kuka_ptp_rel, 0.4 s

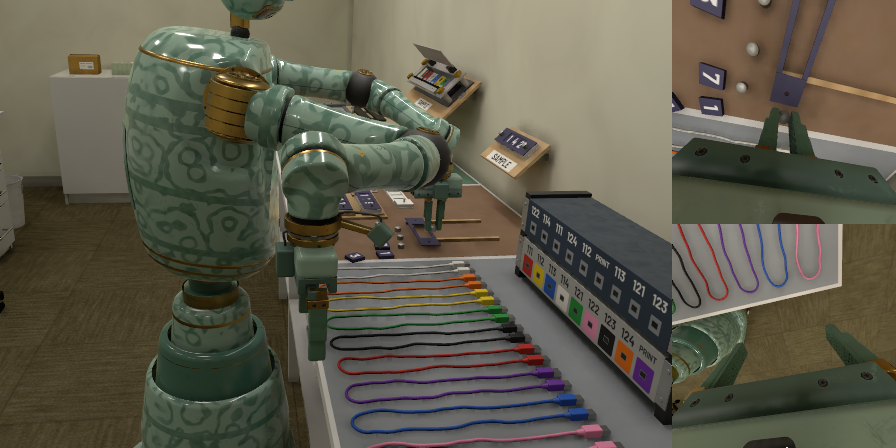R joints 87 19 90 120 55 122 -1, 159 -580 159, 0 0 -100, 0 -100 0, 110. L joints 93 12 -103 78 113 -89 3, 521 32 63, 1 0 -100, 100 -1 1, 15. Torso joints 304. Base. Camera 74 -1277 557, 15 93 -34, 99 -15 3

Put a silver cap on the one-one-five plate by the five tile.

R: PTP_REL {A1 0.05, A2 0.06, A3 -0.01, A4 -0.03, A5 -0.04, A6 0.00, A7 -0.03}
L: PTP_REL {A1 1.61, A2 15.87, A3 -1.26, A4 17.18, A5 -2.94, A6 0.84, A7 1.16}
L: GRIP(8.0)
